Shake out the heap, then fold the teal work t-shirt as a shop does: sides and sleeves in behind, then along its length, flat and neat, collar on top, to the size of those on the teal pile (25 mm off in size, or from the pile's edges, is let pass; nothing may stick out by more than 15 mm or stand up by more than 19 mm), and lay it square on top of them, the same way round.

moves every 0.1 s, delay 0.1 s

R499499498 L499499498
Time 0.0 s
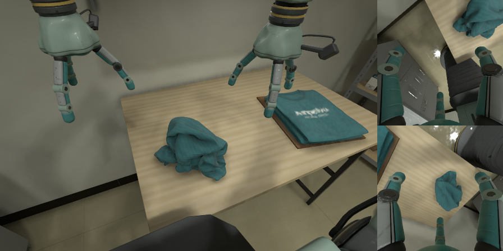C543 R544562342500600500407500462142t500418647i571541647m429541647e597495296 L446555331500600500593500538142t500582647i571459647m429459647e405508275 E478542

R500498498
R502498498
R506498498
R511498499501501501500
R516498498
R521498498501502502500
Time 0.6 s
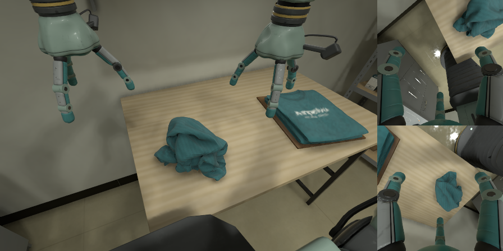C543 R546562342499600500407500463142t500418647i571541647m429541647e600496294 L446555331500600500593500538142t500582647i571459647m429459647e405508275 E478542

R526499497501502502500e519508488
R530500496502502503500e522511485
R533502495501501504500e525513482
R535505493501501505500
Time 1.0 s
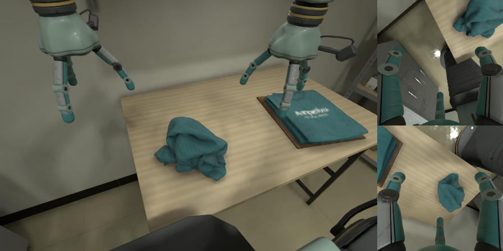C543 R554562341497600501407497465142t500418647i571541647m429541647e607500289 L446555331500600500593500538142t500582647i571459647m429459647e405509275 E478542

R536508492501501505500
R536511491500500506500
R534515489500499506500
R531520489499497507500
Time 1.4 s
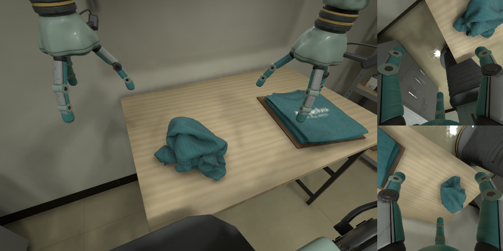C543 R563564340491600502406493465142t500418647i571541647m429541647e614505284 L446555331500600500593500538142t500582647i571459647m429459647e405508275 E478542

R527524488499495508500
R522528488499494509500
R515532488499491510500e525548493
R507535489499489510500e521551499
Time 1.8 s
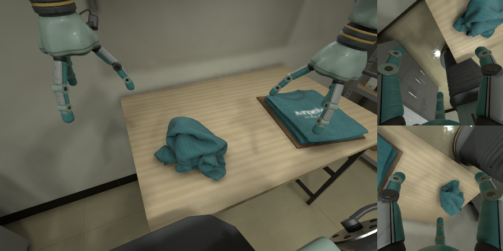C543 R573572336481598501410483461142t500418647i571541647m429541647e626521278 L446555331500600500593500538142t500582647i571459647m429459647e405509275 E478542

R499536490499486510500e517555505
R490537492499484510500e512556511
R482536494499482509500e506556519
R474534495500479509500e501554524
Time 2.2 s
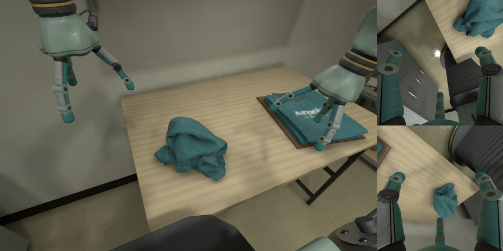C543 R573583334470595496419473449142t500418647i571541647m429541647e631538279 L446556331500600500593500538142t500582647i571459647m429459647e405509275 E478542

R467531496501477508500e495551531
R461528497502474507500e490549534
R456524498503473506500e485545539
R453519498505471505500e479538542 Le502499502
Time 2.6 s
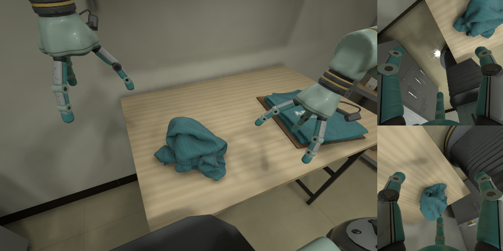C543 R563593333464593489436467431142t500418647i571541647m429541647e629552289 L446555331500600500593500538142t500582647i571459647m429459647e405509275 E478542

R452514498506471504500e476530544
R451509499507470502500e471522546
R451505498508469500500e468512547
R454501498509470498500e465504546
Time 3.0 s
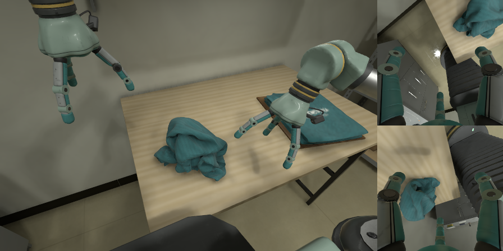C543 R548598332465592483462469413142t500418647i571541647m429541647e621560302 L446556331500600500593500538142t500582647i571459647m429459647e405508275 E478542

R457499498510470497500e466497542
R461496498510472496500e464492540
R465494498510473494500e465487537
R468492499511475493500e465482533 Le502501502
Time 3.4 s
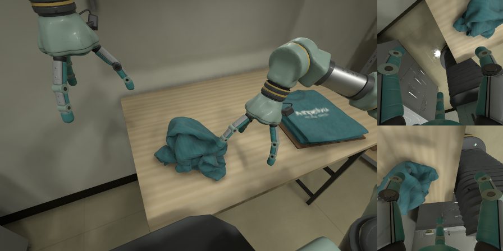C543 R536599332473595482490479403142t500418647i571541647m429541647e611559314 L446555331500600500593500538142t500582647i571459647m429459647e405508275 E478542

R472491499511476493500e466478529
R476491500511478492500e469475525
R480490499510480492500e472476521
R484490500509482492500e473477518
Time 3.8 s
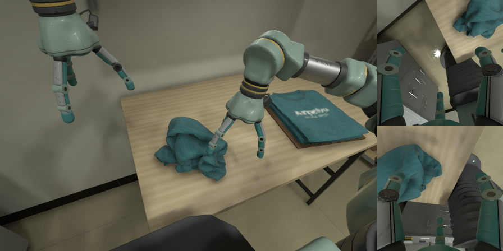C543 R528597333485598488514490402142t500418647i571541647m429541647e602552322 L446555331500600500593500538142t500582647i571459647m429459647e405508275 E478542

R487490500508485492500e475477515
R490491501508487493500e480479511
R492491501507489494500e481481509
R494492500506491495500e485482506
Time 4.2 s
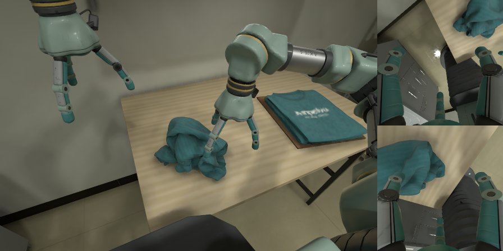C543 R524595333494600494528496404142t500418647i571541647m429541647e596547325 L446555331500600500593500538142t500582647i571459647m429459647e405508275 E478542

R495493500505493495500e486487506
Re490490504
R498496499502497498500
hold
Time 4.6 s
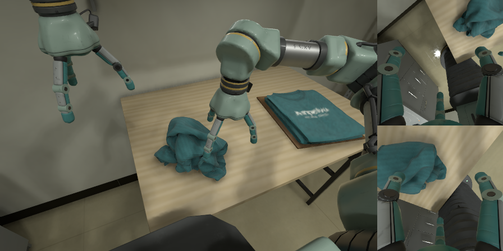C543 R523593334500600499537500407142t500418647i571541647m429541647e592541327 L446555331500600500593500538142t500582647i571459647m429459647e405508275 E478542

hold
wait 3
R499498497
hold
R499498497
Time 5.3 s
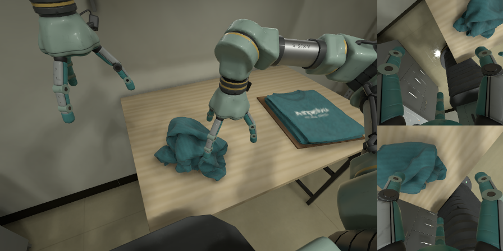C543 R523592334500600500537500407142t500418647i571541647m429541647e592541327 L446556331500600500593500538142t500582647i571459647m429459647e405508275 E478542

R499498498
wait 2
R499502498t500507500i494497500m506497500
R498506498t500512500i490494500m510494500
R498510498t500511500i490494500m510494500
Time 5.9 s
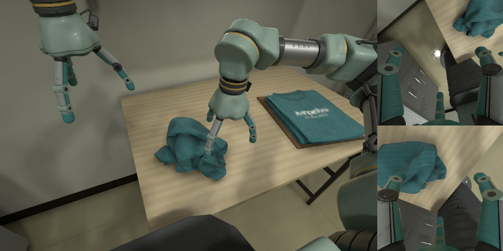C543 R523593334500600500537500407139t500423647i567539647m433539647e592541327 L446556331500600500593500538142t500582647i571459647m429459647e405508275 E478542

R498512498t500509499i491495499m509495499
R498512498t500506500i491495500m509495500
R498512498t500505500i490495500m510494500
R498512498t500505500i490494500m510494500
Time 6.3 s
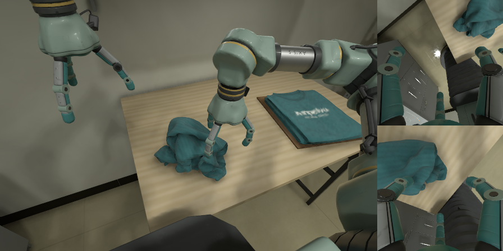C543 R522597333500600500538500407112t500434647i555532647m445532647e592543328 L446556331500600500593500538142t500582647i571459647m429459647e405508275 E478542

R498513498t500507500i490494500m510494500
R498512498t500508500i490494500m510494500
R498512498t500508500i490494500m510494500
R498512498t500508500i490494500m510494500
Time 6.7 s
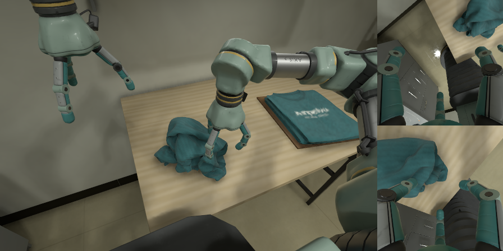C543 R522601333500600500538500407084t500444647i541524647m459523647e592546328 L446556331500600500593500538142t500582647i571459647m429459647e405508275 E478542

R498512498t500509500i490494500m510494500
R498512498t500509500i489494500m511494500
R498512498t500511500i495497500m505497500
R498512498t500512500i495497500m505497500
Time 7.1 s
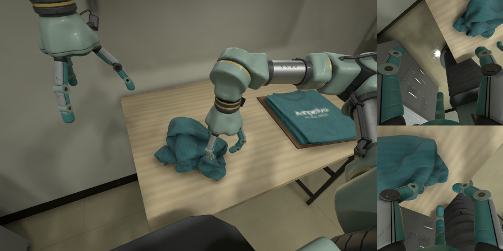C543 R521605333500600500538500407059t500456647i530517647m470517647e591548329 L446556331500600500593500538142t500582647i571459647m429459647e405508275 E478542

R498512498t500512500i497498500
R498512498t500503499i494497498m506497498
R498512498t500513496i481489492m519489492
R498512498t500504499i496497499m504498499
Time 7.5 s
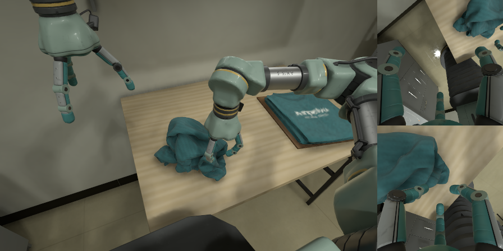C543 R521609333500600500537500407039t500467646i521513644m479512645e591551329 L446556331500600500593500538142t500582647i571459647m429459647e405508275 E478542

R498512498t500514496i487492494m513492494
R498512498t500498502i510506504m490506504
R498512498t500496502
R498513498
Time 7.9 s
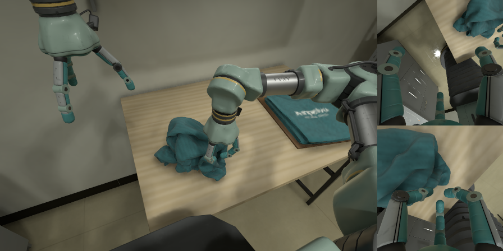C543 R520614333500600500537500407036t500472646i522512645m478513645e590553329 L446556331500600500593500538142t500582647i571459647m429459647e405508275 E478542

R498513498
R498513498
R498513499
R498514499
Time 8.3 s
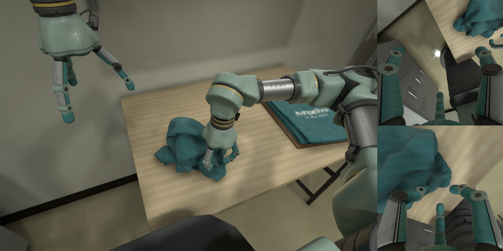C543 R520618332500600500538500407045t500469646i526515647m474515647e590556330 L446556331500600500593500538142t500582647i571459647m429459647e405508275 E478542

R498514500
R499514499
R499514499
R499514499
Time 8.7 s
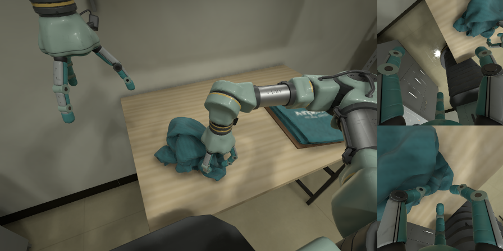C543 R519622333500600500538500407045t500469646i526515647m474515647e590558330 L446556331500600500593500538142t500582647i571459647m429459647e405508275 E478542

R498515499
R498515500
R498514500
R498514500
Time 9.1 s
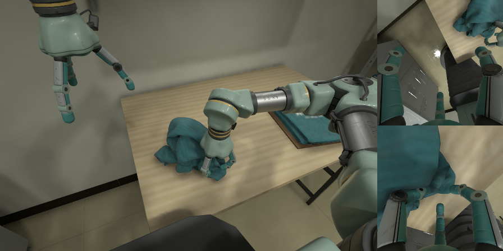C543 R519628333500600500538500407045t500469646i526515647m474515647e589561330 L446556331500600500593500538142t500582647i571459647m429459647e405508275 E478542

R499513499
R499510499
hold
hold
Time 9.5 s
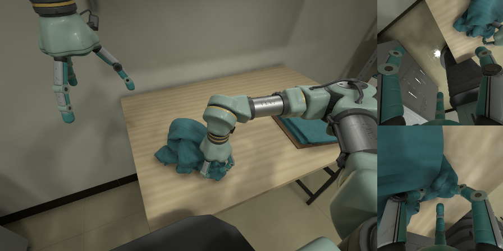C543 R519631333500600500537500407045t500469646i526515647m474515647e589563330 L446556331500600500593500538142t500582647i571459647m429459647e405508275 E478542

hold
hold
R499500499t500504500i496498500m504498500
R499501499i496497500m504497500
Rt500504500i496497500m504497500
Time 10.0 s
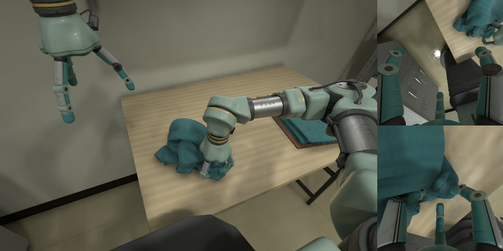C543 R519632333500600500538500407041t500472646i525514647m475514647e589563330 L446556331500600500593500538142t500582647i571459647m429459647e405508275 E478542

R500502499t500504500i496497500m504497500
Rt500504500i495498500m505498500
Rt500504500i495498500m505498500
Rt500504500i495498500m505498500
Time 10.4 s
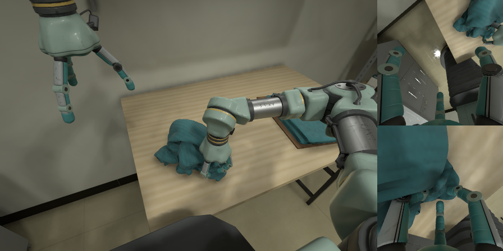C543 R519633333500600500538500407028t500477646i519511647m481511647e588564330 L446556331500600500593500538142t500582647i571459647m429459647e405508275 E478542

Rt500504500i496497500m504497500
Rt500504500i496497500m505497500
Rt500504500i495497500m505497500
Rt500504500i495497500m505497500
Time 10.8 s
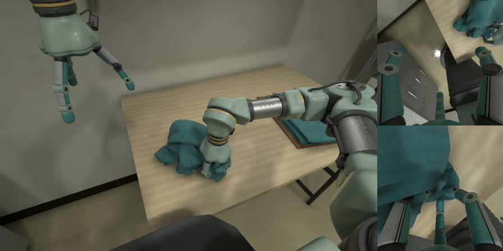C543 R519633333500600500538500407019t500481646i515508647m486508647e589564330 L446556331500600500593500538142t500582647i571459647m429459647e405508275 E478542

Rt500504500i495497500m505497500
Rt500505500i495497499m505497499
Rt500505500i495497499m505497499
Rt500505500i495497500m505497500
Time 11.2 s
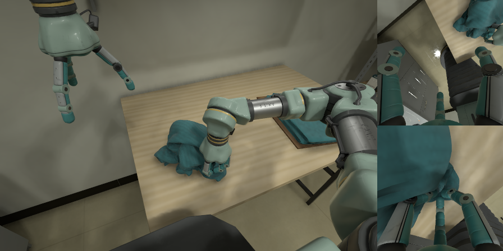C543 R519633333500600500538500407006t500486647i509505647m491505647e589564330 L446556331500600500593500538142t500582647i571459647m429459647e405508275 E478542

Rt500505500
Rt500505500i495498500m505497500
Rt500505500i494497499m506497499
Rt500506500i493497499m507497499
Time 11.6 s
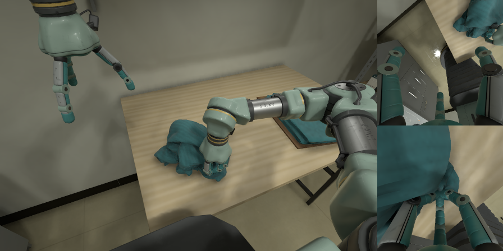C543 R519633333500600500538500407000t500491647i507503648m494503648e589564330 L446556331500600500593500538142t500582647i571459647m429459647e405508275 E478542

Rt500507499
Rt500508498
Rt500516491i479488485m521488485
Rt500527482i465480469m535479469
Rt500535472i457475452m543475452
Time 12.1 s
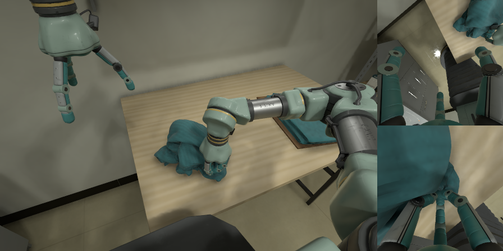C543 R519633333500600500538500407000t500496647i505504649m495504649e589564330 L446556331500600500593500538142t500582647i571459647m429459647e405508275 E478542

Rt500534473i458475453m542475453
hold
R500497498
R502487495
R504475492
R506465489
R506461488
